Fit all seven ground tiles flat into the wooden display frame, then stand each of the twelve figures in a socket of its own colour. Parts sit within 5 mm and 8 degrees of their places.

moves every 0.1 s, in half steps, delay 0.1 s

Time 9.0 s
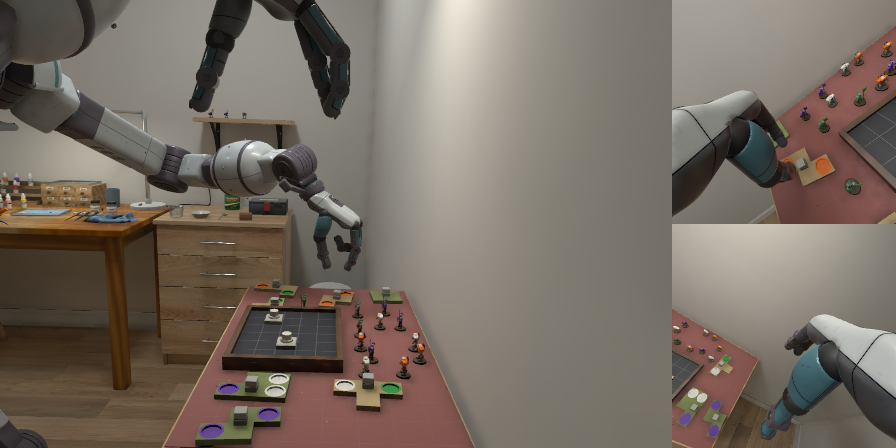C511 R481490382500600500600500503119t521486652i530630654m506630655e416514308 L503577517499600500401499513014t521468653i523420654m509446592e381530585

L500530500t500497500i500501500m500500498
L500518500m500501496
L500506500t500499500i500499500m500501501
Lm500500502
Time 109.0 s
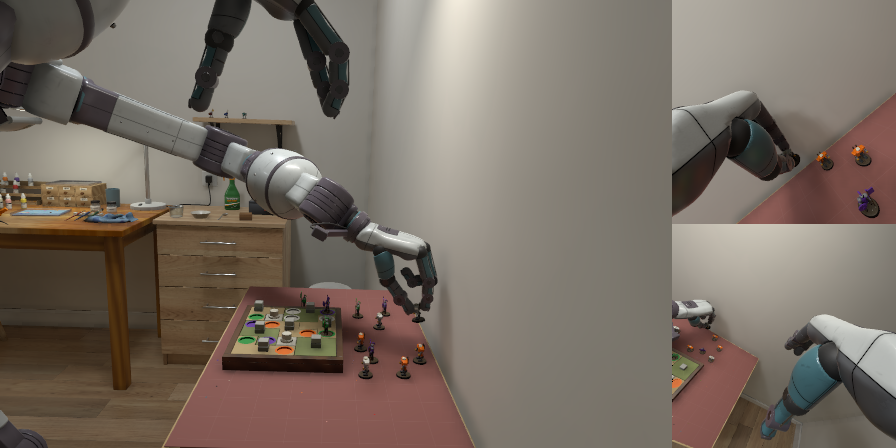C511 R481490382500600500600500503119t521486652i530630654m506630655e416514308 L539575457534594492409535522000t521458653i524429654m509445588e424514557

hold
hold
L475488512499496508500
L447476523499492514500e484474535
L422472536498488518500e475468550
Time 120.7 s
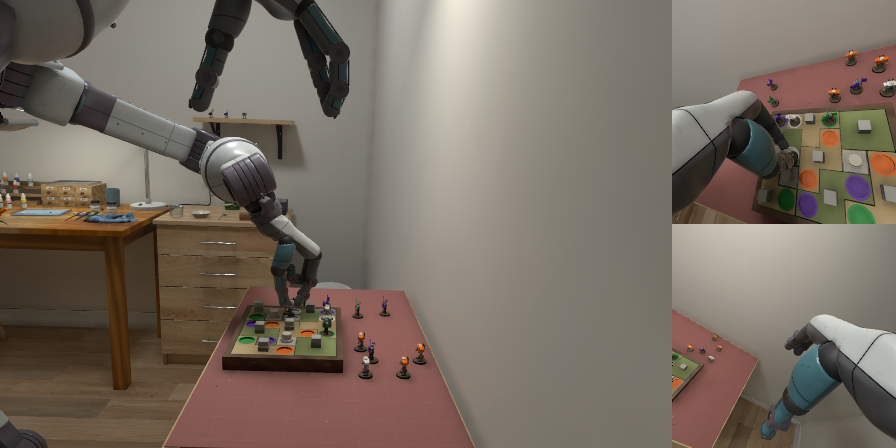C511 R481490382500600500600500503119t521486652i530630654m506630655e416514308 L479582475488598487416483449000t521455653i524426655m509445588e410516572

L507514509
L507512509502500498500e500496502
L504508502509500491500
L496506496516500483500
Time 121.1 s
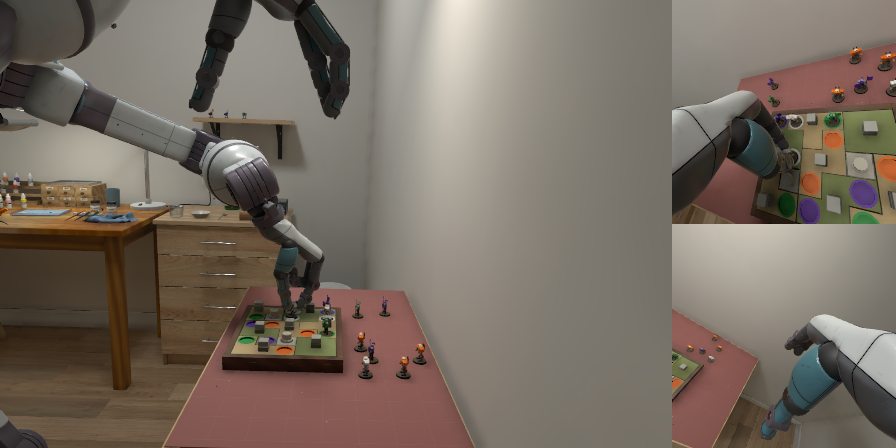C511 R481490382500600500600500503119t521486652i530630654m506630655e416514308 L481585477489599489416485448000t521455653i524426655m509445588e410516571

L491504489518500482500
L489502489516500483500t501498500m500500499
L493502493511500489500t500499500i500501500
Lt500501500i500499500m500500501
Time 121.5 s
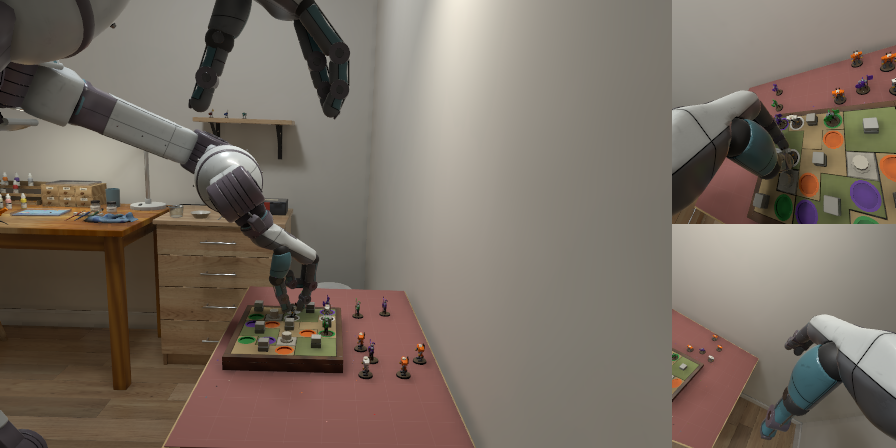C511 R481490382500600500600500503119t521486652i530630654m506630655e416514308 L479585475501600500415501447000t521455653i524426654m509445588e412518568

L500500500m500500501
Lt500501500i500499500
Lt500501500i500498500
Lt500503500i499496500
Lt500504500
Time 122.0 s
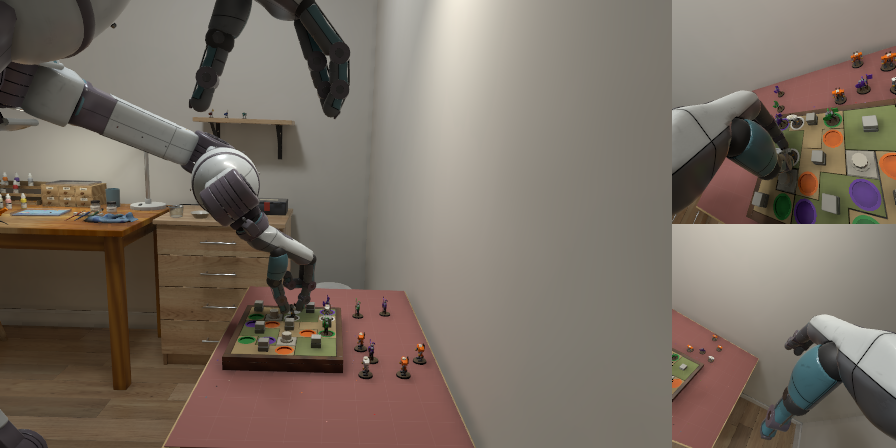C511 R481490382500600500600500503119t521486652i530630654m506630655e416514308 L479585475501600501415502447002t521457653i524423655m509445588e413518568

Lt500505500m500500502
Li500500501m500500503
hold
Lm500500502
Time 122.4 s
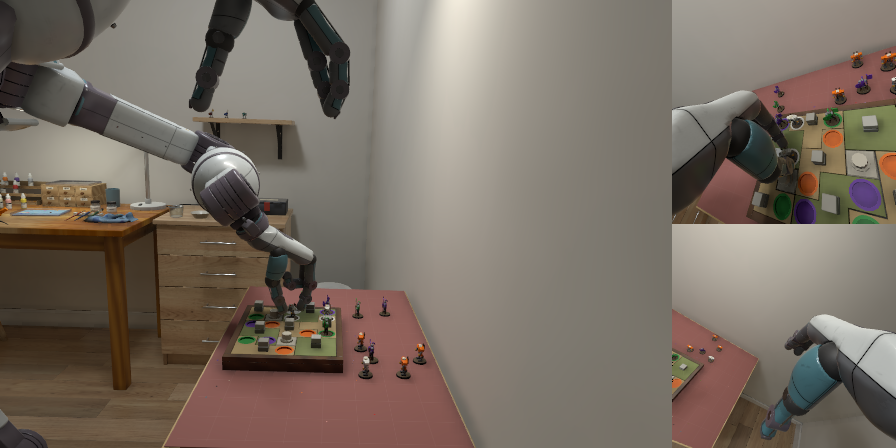C511 R481490382500600500600500503119t521486652i530630654m506630655e416514308 L479585475501600501415502447008t521462653i523421656m509445591e413518568

L500498500i500500499m500500502
hold
L500492500
L500478500
L500460502e506480505
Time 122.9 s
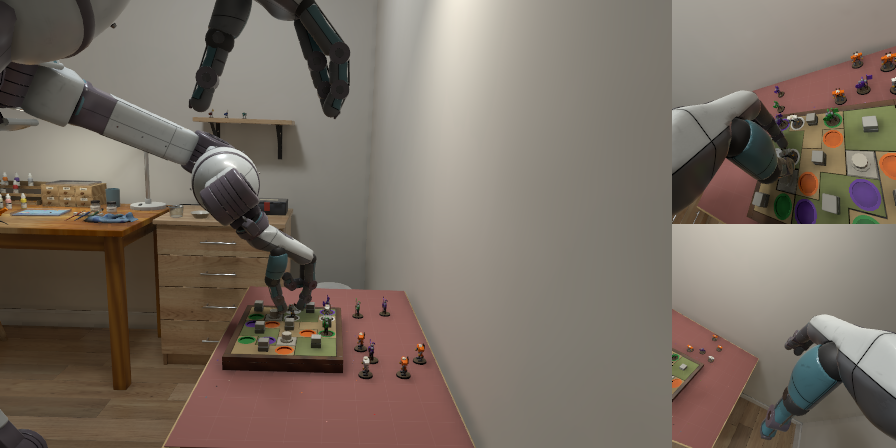C511 R481490382500600500600500503119t521486652i530630654m506630655e416514308 L479584475501600501415502447008t521462653i523422654m509445593e413518568

L495452510e501474514
L488456517e494474520
L490474515t500501500
hold
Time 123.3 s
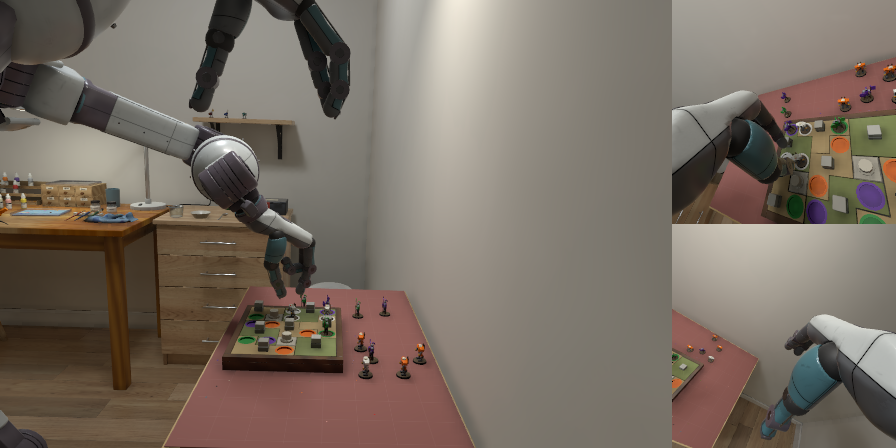C511 R481490382500600500600500503119t521486652i530630654m506630655e416514308 L478575477502600501415502447008t521462653i523421654m509445593e412513571

L500500500
hold
L500500498
hold
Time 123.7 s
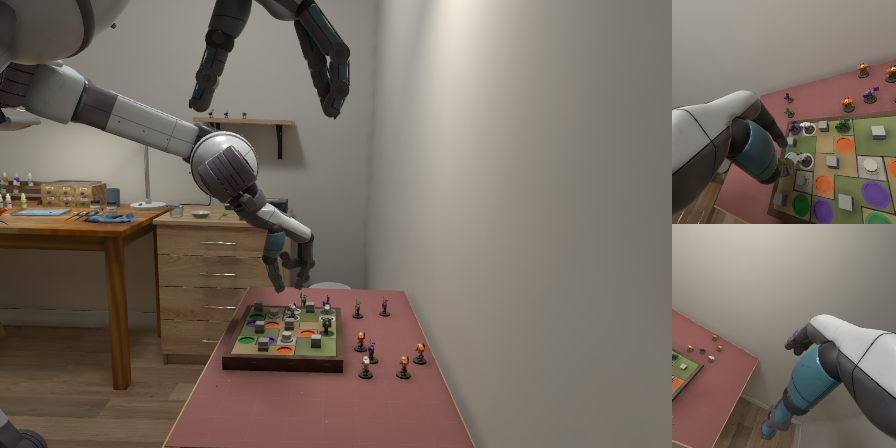C511 R481490382500600500600500503119t521486652i530630654m506630655e416514308 L478575478501600501415502447009t521463653i523421654m509445593e412513571

L503492514500506500500t501502500i500498500
L508480537500516500500
L512472561500526500500
L514478578498534502500
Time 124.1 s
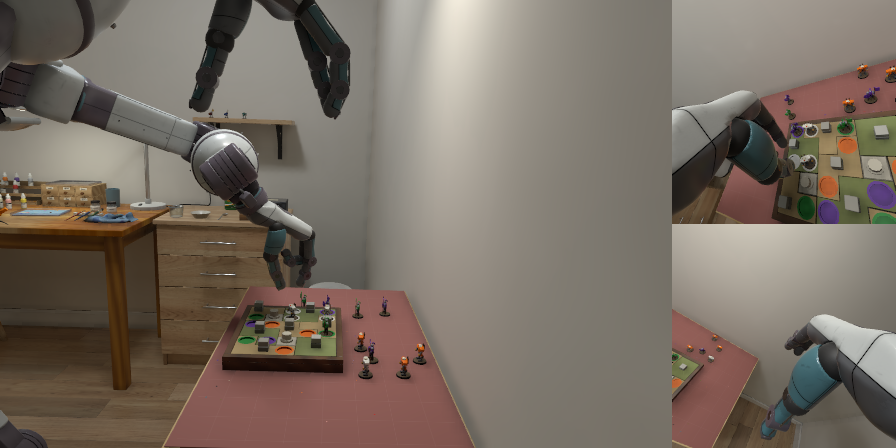C511 R481490382500600500600500503119t521486652i530630654m506630655e416514308 L479572482502600502411502454011t522464653i523420654m509445593e407509578

L517488588498540502500e419448582
L519498590498540502500e416450576
L518512580498536502500e423464563
L514530564496528502500e439482542
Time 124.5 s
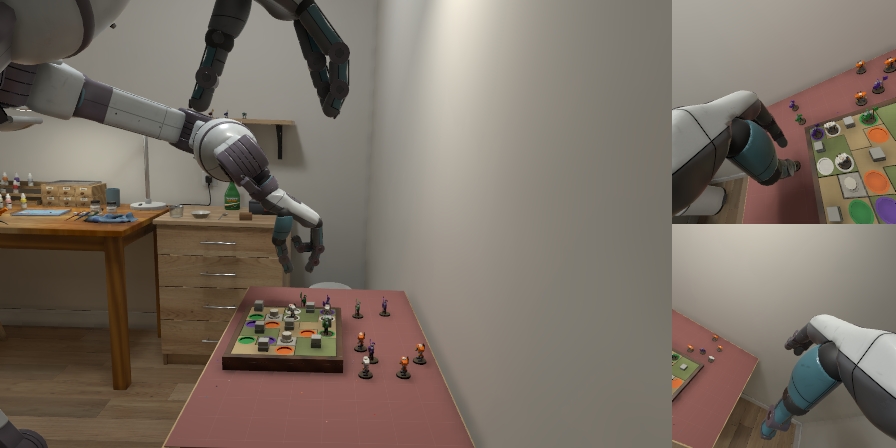C511 R481490382500600500600500503119t521486652i530630654m506630655e416514308 L482571500500600502402501479011t522464653i523420654m509445593e391500592

L508542541498518500500
L504544519498508500500
L500538504
L500520500
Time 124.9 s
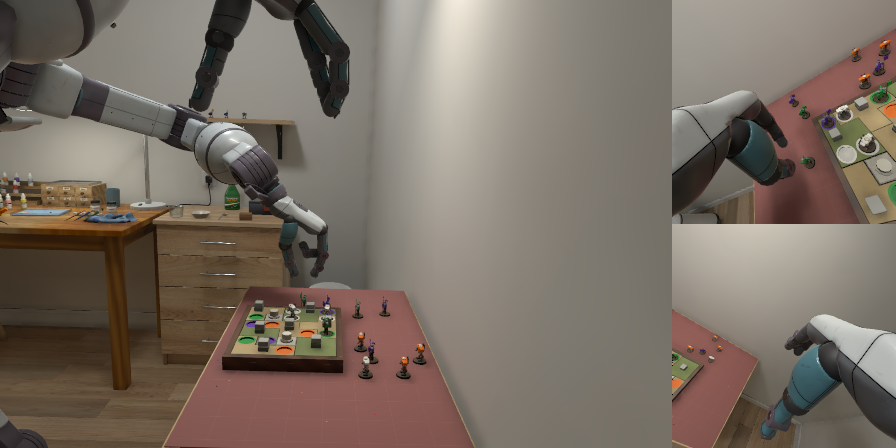C511 R481490382500600500600500503119t521486652i530630654m506630655e416514308 L483579506499600500400500490011t522464653i523420654m509445593e387501594

hold
hold
hold
L503516490500512500500
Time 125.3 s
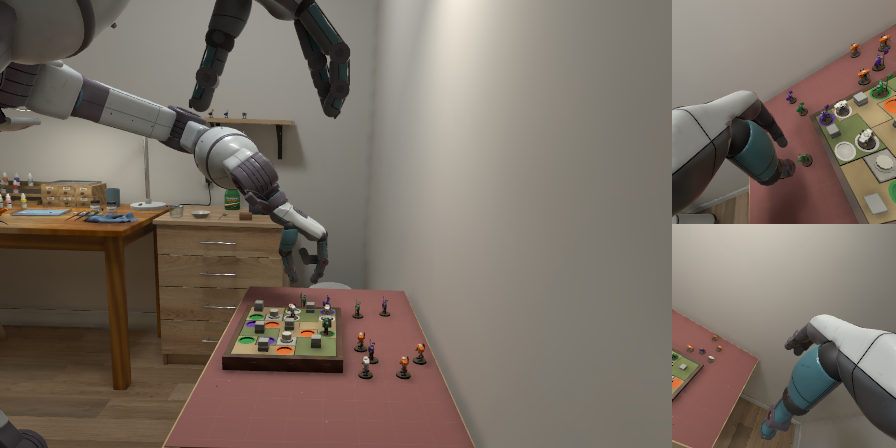C511 R481490382500600500600500503119t521486652i530630654m506630655e416514308 L483580507500600500401500490011t522464653i523420654m509445593e386501594

L506534480500522498500
L504542482500520500500
L503538490500512500500
L500530496e502508496
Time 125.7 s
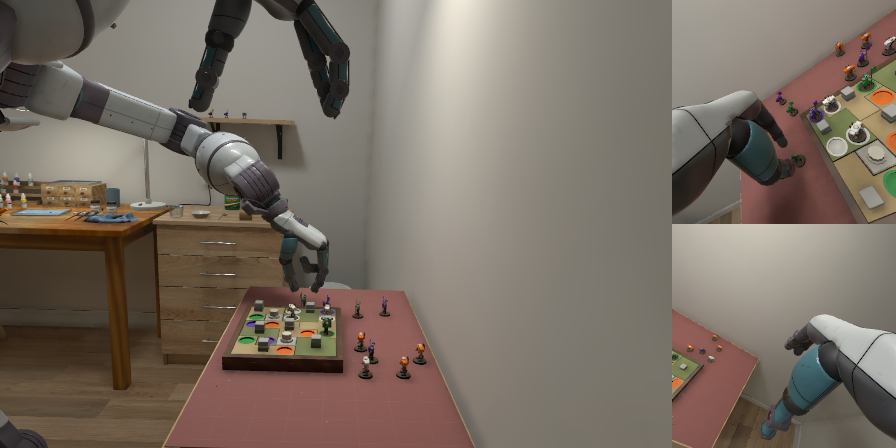C511 R481490382500600500600500503119t521486652i530630654m506630655e416514308 L484586504500600501400500501011t522464653i523420654m509445593e387504593

L498524498e502504498
hold
L500504500
hold
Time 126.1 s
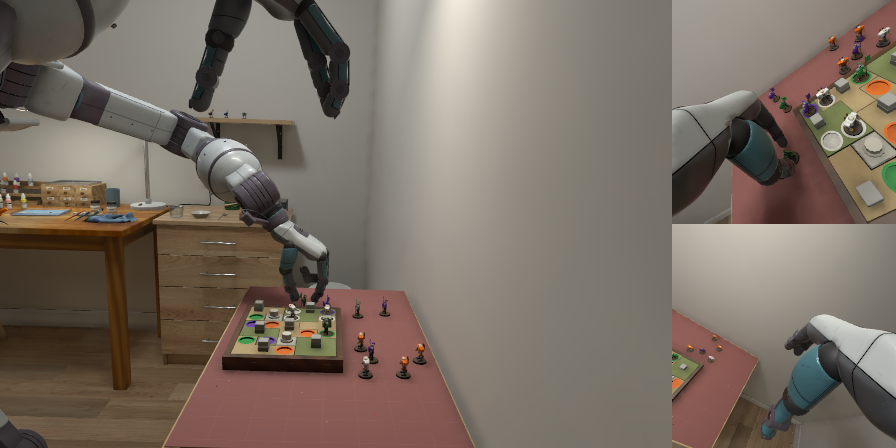C511 R481490382500600500600500503119t521486652i530630654m506630655e416514308 L484590503500600500400500503011t522464653i523420654m509445593e388504593

Lt500496500i500502500
Lt500495500i500503500
Lt500495500
Lt499496500i500503500
Lt499496500i500503500
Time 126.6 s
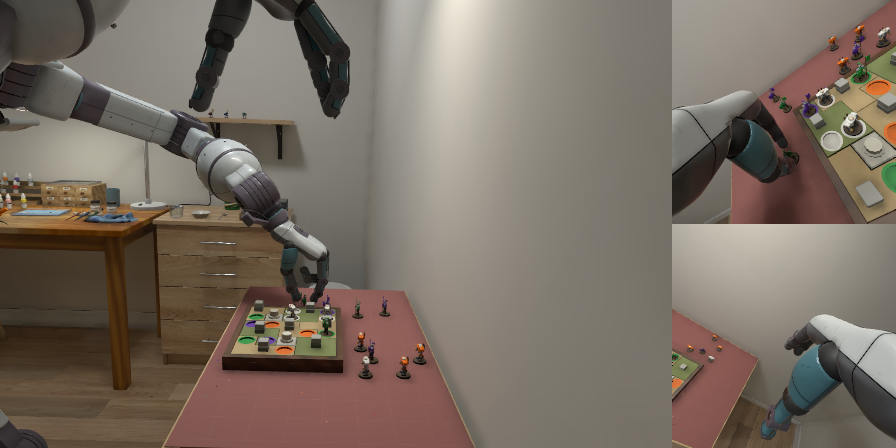C511 R481490382500600500600500503119t521486652i530630654m506630655e416514308 L484590503500600500400500503005t522460653i523422654m509445593e388505593

Lt500496500i501503500
Lt500496500i500504500
Lt500496500
Lt500496500i500503500
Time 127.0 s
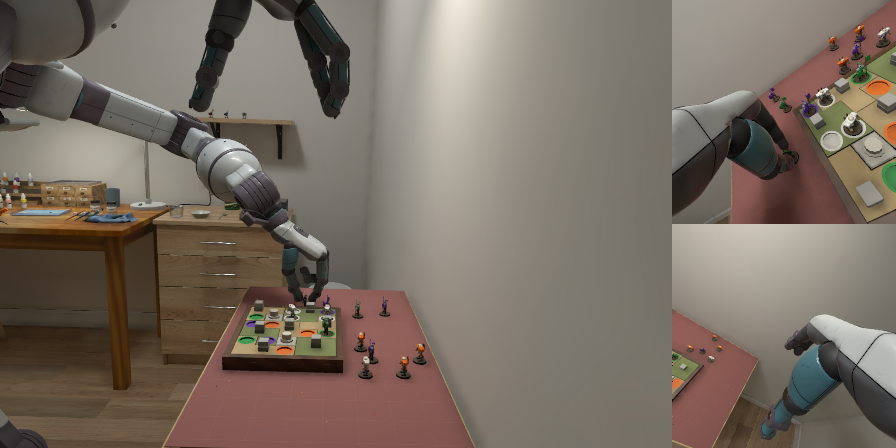C511 R481490382500600500600500503119t521486652i530630654m506630655e416514308 L484590503500600500400500503000t521455653i524426655m509445593e388505593

Lt500496500i500504500
Lt500500499i500500501
Lt500498499i500502499m500500499
L500492500m500500497
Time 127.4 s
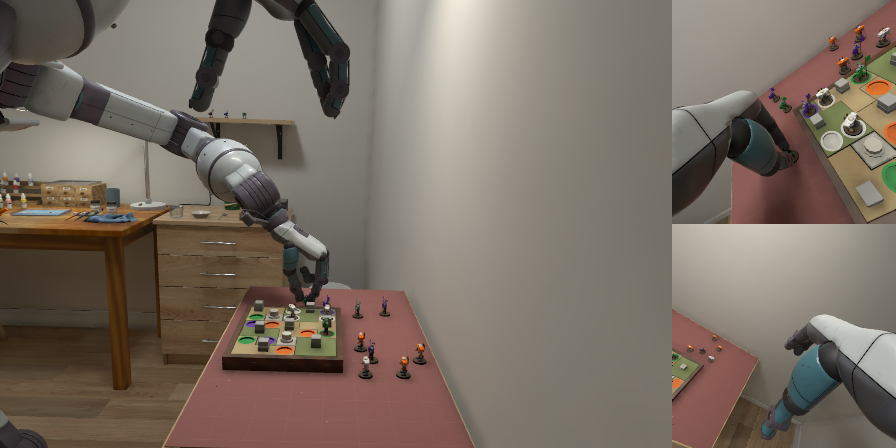C511 R481490382500600500600500503119t521486652i530630654m506630655e416514308 L484590503500600500400500503000t521454653i524427656m509445593e388504593

L500476500t501496500i501504499m500501496
L500452500m500500496
L500434500m500500497
L500434500t500497499
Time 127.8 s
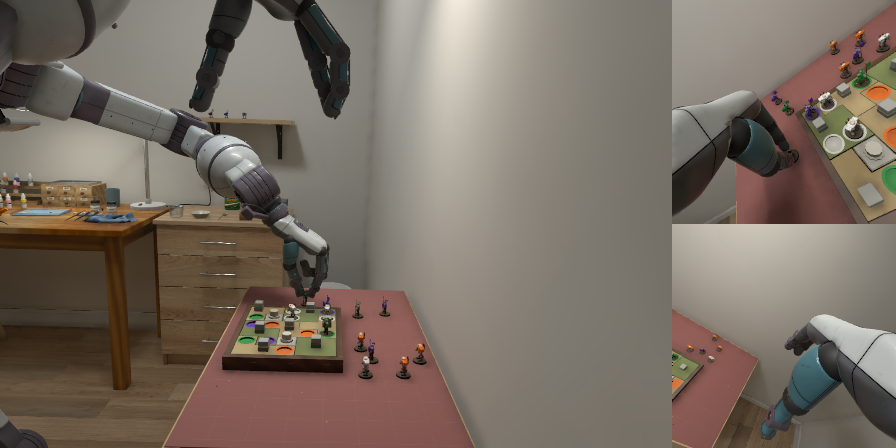C511 R481490382500600500600500503119t521486652i530630654m506630655e416514308 L484584503500600500400500503000t522453654i524428655m509446588e387502594

L500452500e499476506
L500474500
L502488500
hold
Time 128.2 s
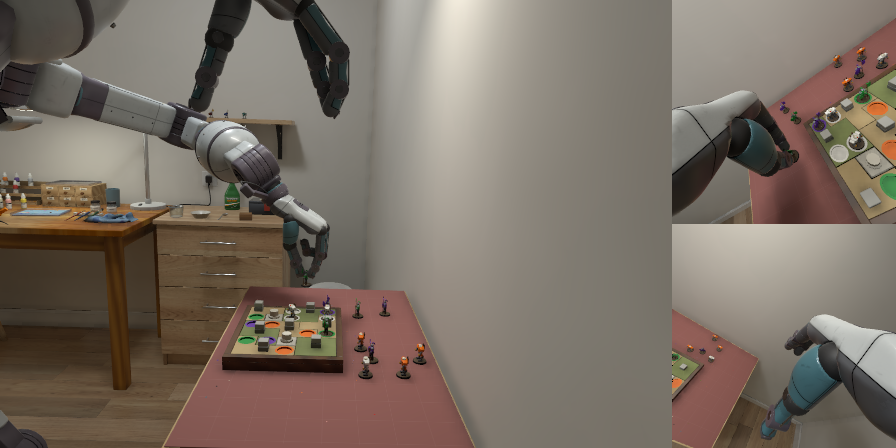C511 R481490382500600500600500503119t521486652i530630654m506630655e416514308 L484575503500600500400500503000t521453653i524428655m509445587e387498595

L500500500
hold
L489492487500504502500
L471478465503512506500
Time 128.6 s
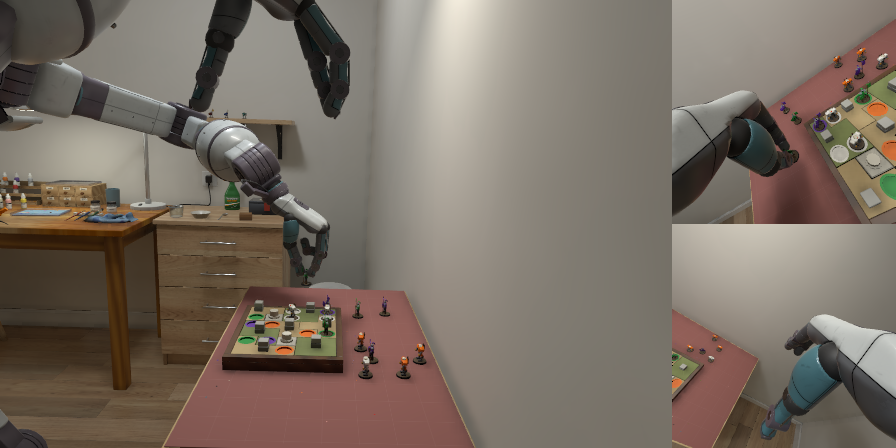C511 R481490382500600500600500503119t521486652i530630654m506630655e416514308 L484575503500600500400500504000t521453653i524428655m509445587e387498595

L452472441507520511500
L439478424509524513500
L432490415511526513500e545498472
L430502413513528513500e554502465
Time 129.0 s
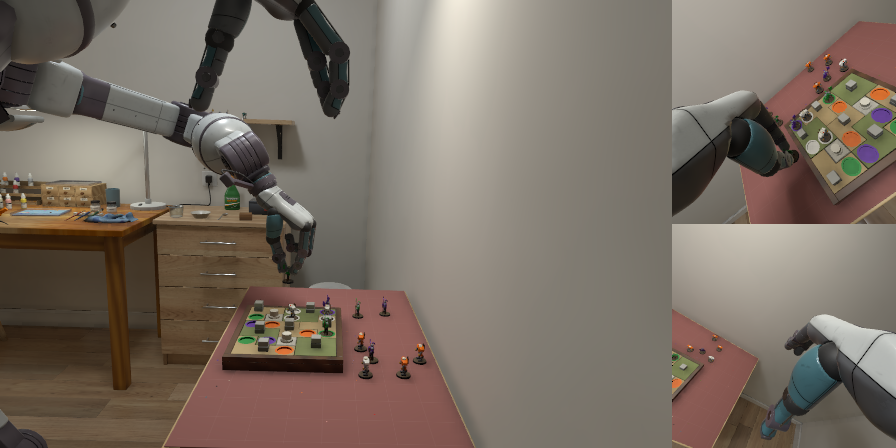C511 R481490382500600500600500503119t521486652i530630654m506630655e416514308 L472570489493600507402492519000t521453653i524428655m509445587e393498591

L439514424511524513500e552508463
L452532441509518511500
L470540463505512507500
L486544482502506504500
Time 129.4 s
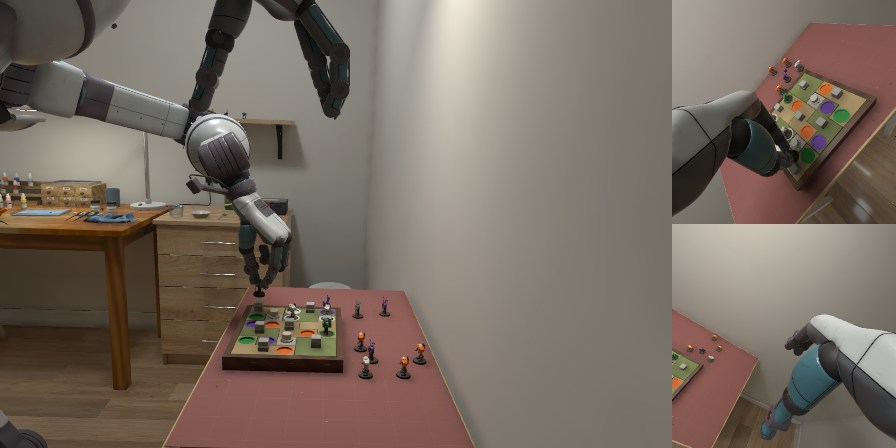C511 R481490382500600500600500503119t521486652i530630654m506630655e416514308 L462575476488598515406484531000t521453653i524428655m509445587e402501585

L496540498
L500530500
L500518500500500500500
hold
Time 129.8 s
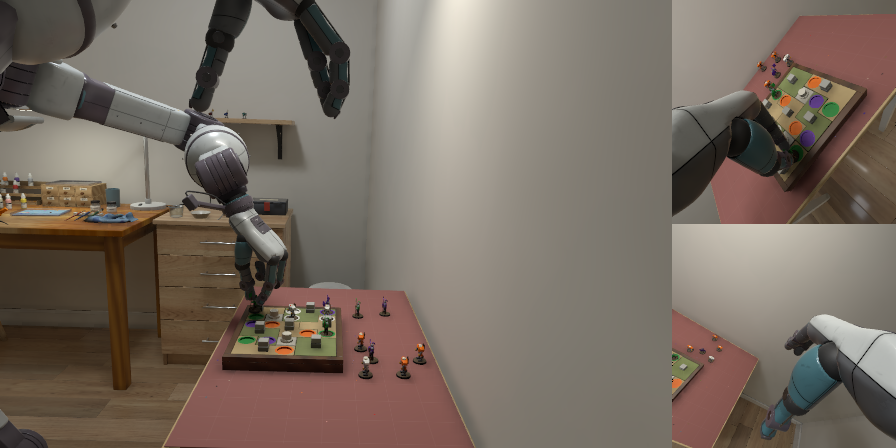C511 R481490382500600500600500503119t521486652i530630654m506630655e416514308 L461582476487598515407483532000t521453653i524428655m509445587e402504584

hold
hold
hold
L504504498
L506510497498500500500
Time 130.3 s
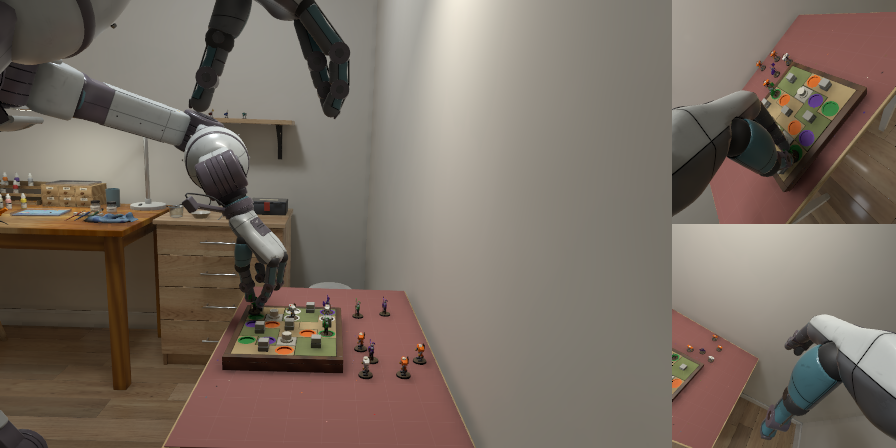C511 R481490382500600500600500503119t521486652i530630654m506630655e416514308 L461582476487598515407483532000t521453653i524428655m509445587e402504584

L509514493
L509512493498500498500
L502508498493500491500
L495504506483500484500
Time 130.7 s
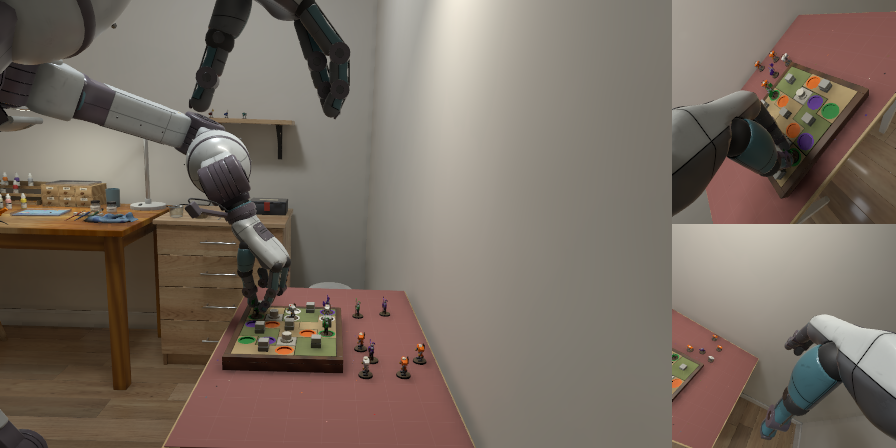C511 R481490382500600500600500503119t521486652i530630654m506630655e416514308 L463584474489599512406486532000t521453653i525429655m509445587e401506584

L489506511480500480500e444504539
L489506511482500482500t501497499i500502499
L493506507489500489500t500499500i500501500
Lt500501500i500499500
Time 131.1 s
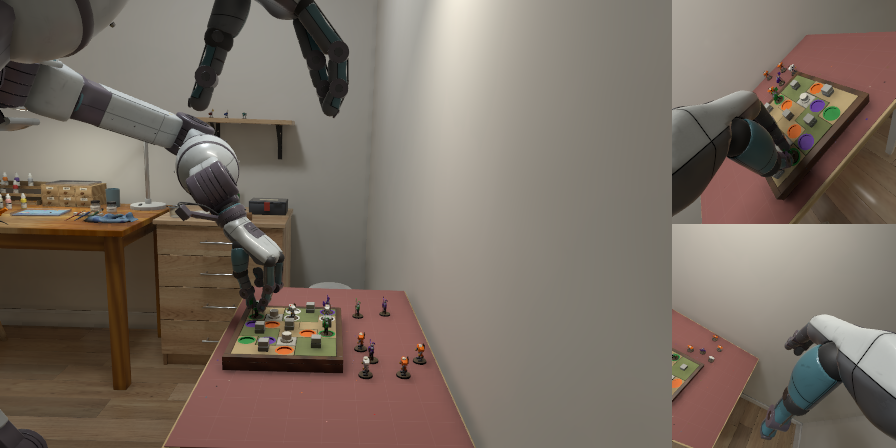C511 R480490382500600500600500503119t521486652i530630654m506630655e416514308 L461585476500600501406500533000t521453653i524428655m509445587e392507590

L500502500
Lt500501500i500499500
Lt500501500i500498500
Lt500504500i500497500
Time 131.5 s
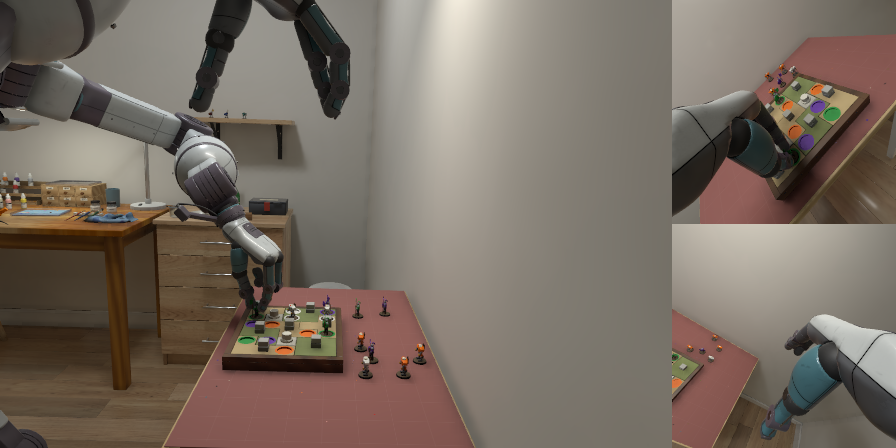C511 R481490382500600500600500503119t521486652i530630654m506630655e416514308 L461585476501600501406500533000t521455654i524427655m509445587e392507590

Lt500509500i499494500m500500502
Li499494500m500500504
Lt500505500i499496500
hold
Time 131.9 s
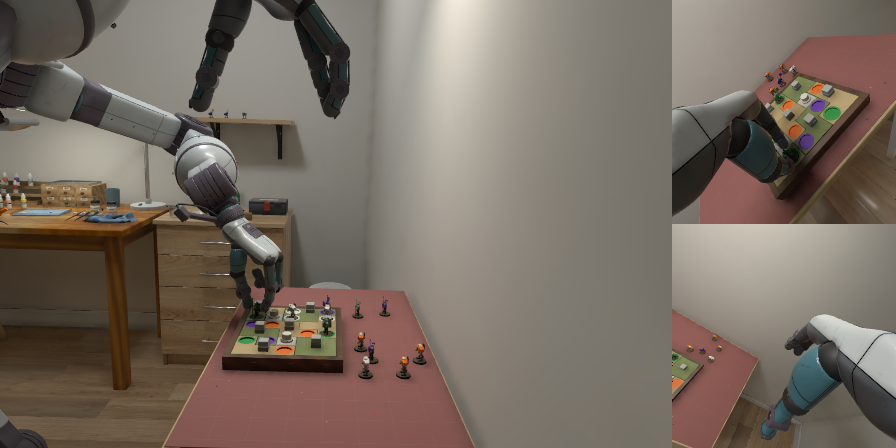C511 R481490382500600500600500503119t521486652i530630654m506630655e416514308 L461585476501600501406500533009t521463653i524421655m509445591e392507590

Lm500500502
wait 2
L500498500
hold
L500494500
L500478500
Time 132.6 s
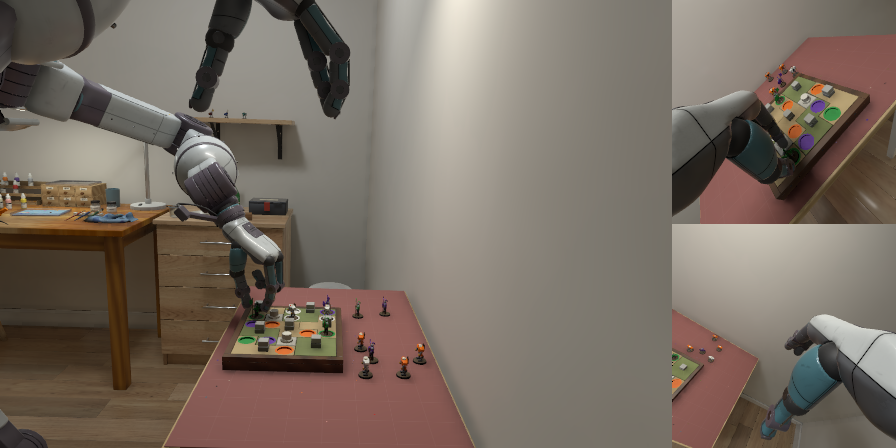C511 R481490382500600500600500503119t521486652i530630654m506630655e416514308 L461585476501600501406500533009t521463654i523421655m509446592e391507590

L500460502
L503452510
L506456517
L507472515
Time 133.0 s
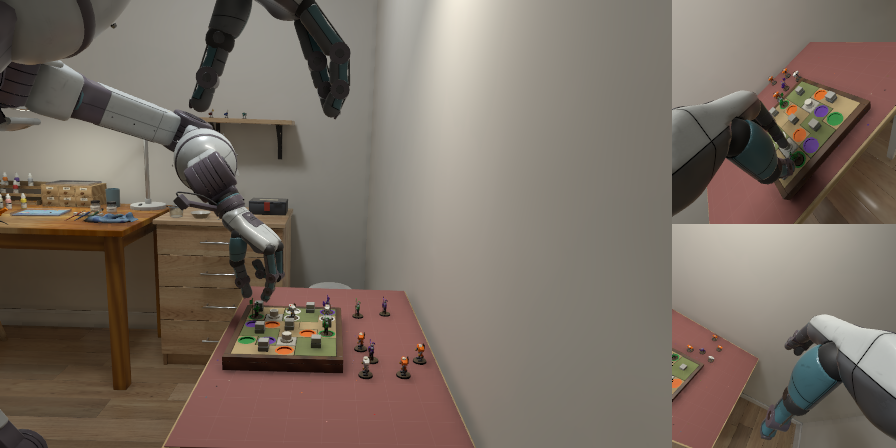C511 R481490382500600500600500503119t521486652i530630654m506630655e416514308 L462577477501600501406501533009t521463654i523421655m509446593e390503592

L503490506
hold
hold
L525490488500494500500t501501500i500499500e523496488
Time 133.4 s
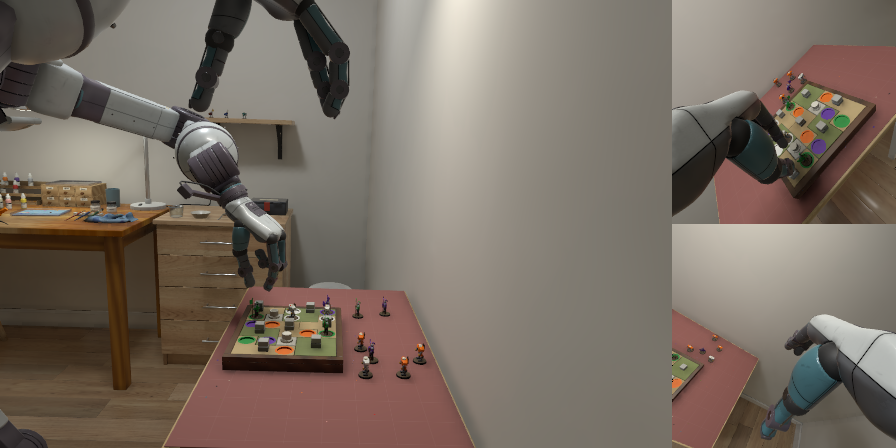C511 R481490382500600500600500503119t521486652i530630654m506630655e416514308 L462575479501600501406500533009t521463654i523421655m509446593e390502592

L555480477500486500500e549498471
L580478468500480500500e567504452
L590484463500478500500e572512443
L597488459500476500500e575514437
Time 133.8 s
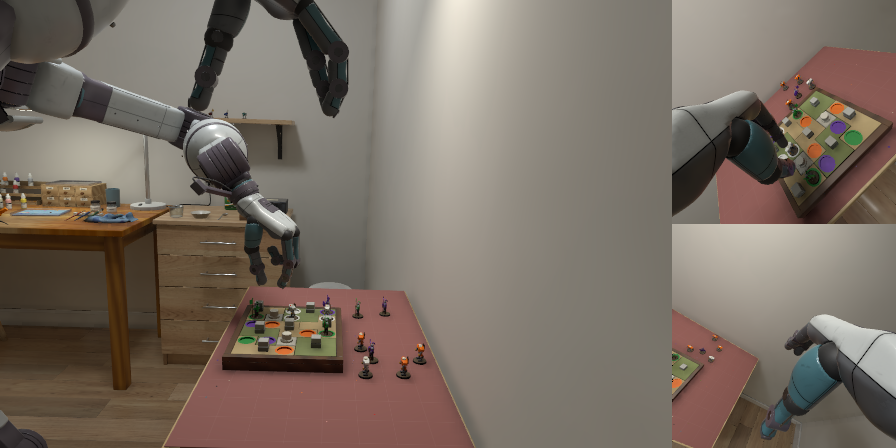C511 R481490382500600500600500503119t521486652i530630654m506630655e416514308 L474571474500600501403500523011t522464654i523420655m509446593e402502584

L597492459500476500500e573516433
L596496461500476498500e569514431
L596500461500476498500e564514428
L596506461500476498500e562516424
